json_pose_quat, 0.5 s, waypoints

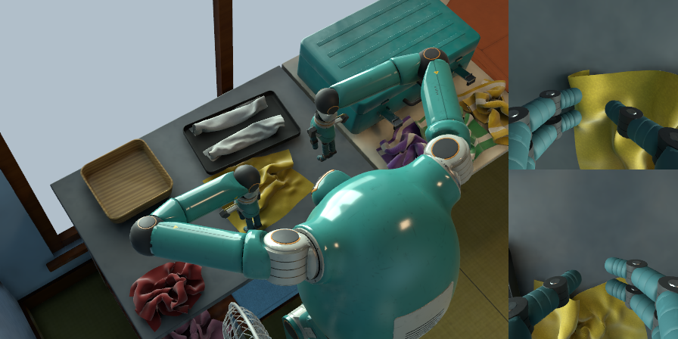R 376 -135 869, -2 1 -100, -100 1 2, 22, tips 0 -20 145, 12 19 147, -12 19 147. L 300 173 839, -1 0 -100, 100 -1 -1, 21, tips 0 20 146, 12 -19 147, -12 -19 147. Base. Camera -393 620 2466, 43 -29 -85, -53 -85 2
{"right": {"position": [0.376, -0.135, 0.869], "rotation": [0.007, 0.703, -0.711, -0.010], "gripper": 0.022, "thumb": [0.000, -0.020, 0.145], "index": [0.012, 0.019, 0.147], "middle": [-0.012, 0.019, 0.147]}, "left": {"position": [0.300, 0.173, 0.839], "rotation": [0.005, -0.712, -0.702, 0.003], "gripper": 0.021, "thumb": [0.000, 0.020, 0.146], "index": [0.012, -0.019, 0.147], "middle": [-0.012, -0.019, 0.147]}, "base": [0.000, 0.000, 0.000]}

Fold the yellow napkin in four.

{"right": {"position": [0.323, -0.065, 0.838], "rotation": [0.008, 0.702, -0.712, -0.011], "index": [0.012, 0.019, 0.146], "middle": [-0.012, 0.020, 0.146]}, "left": {"position": [0.299, 0.176, 0.837], "gripper": 0.022, "index": [0.012, -0.019, 0.146], "middle": [-0.012, -0.019, 0.146]}}
